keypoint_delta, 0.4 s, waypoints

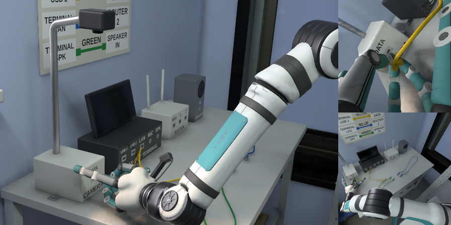R -109 475 930, -63 21 75, -8 94 -32, 2, tips 0 -8 145, 97 -32 142, 7 10 147, -4 5 144, -89 -29 145. Camera 1376, 2 30 95, 100 -5 0

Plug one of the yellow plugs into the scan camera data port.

R491498511490509491491500493t500505496i502499499m496493495r502498499l500500500
